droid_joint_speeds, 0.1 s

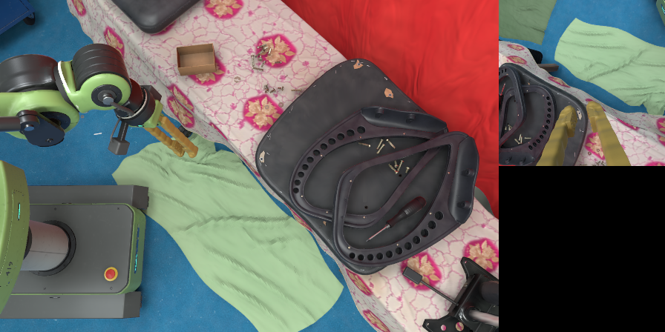R joints -23 7 129 -16 76 -53, 613 163 359, 32 -15 -94, -92 19 -34, 14. Torso joints 71. Camera 769 -83 1103, -3 27 -96, 100 0 -3

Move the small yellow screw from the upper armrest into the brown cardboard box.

[0.38, 0.20, -0.02, 0.58, -0.03, 0.67, 0.86, 0.000]
